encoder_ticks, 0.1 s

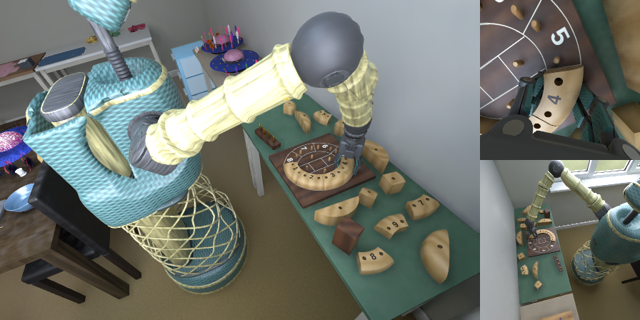R joints 129 29 17 105 -56 -39 -6, 727 -304 40, 1 0 -100, 68 -73 1, 59. Torso joints 579. Base. Camera 197 -810 803, 13 69 -71, 93 -33 -15
3515,2381,2241,3242,1411,1604,1976,59,579,0,0,2048

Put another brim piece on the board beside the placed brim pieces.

3515,2383,2243,3242,1416,1599,1971,75,579,0,0,2048
